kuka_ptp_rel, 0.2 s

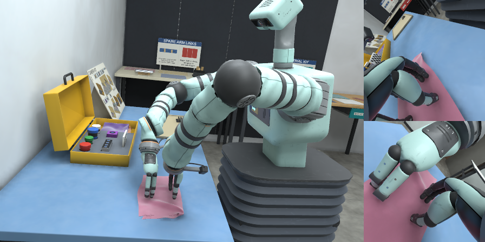R joints 80 19 -80 76 99 -50 -6, 461 127 13, 0 0 -100, 5 100 0, 36, tips 13 15 104, 18 63 105, 3 64 105. L joints 102 59 -127 115 -39 14 101, 387 129 14, -1 0 -100, 4 100 0, 36, tips 13 -15 104, 18 -63 106, 3 -64 105. Torso joints 226. Base. Camera 521 972 488, -15 -95 -28, -99 13 11

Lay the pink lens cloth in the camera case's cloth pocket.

R: PTP_REL {A1 -0.31, A2 -0.27, A3 0.01, A4 -0.52, A5 -0.02, A6 0.12, A7 -0.49}
R: GRIP(36.3)
L: PTP_REL {A1 -0.44, A2 -0.10, A3 0.17, A4 -0.30, A5 -0.01, A6 0.02, A7 -0.23}
L: GRIP(36.5)
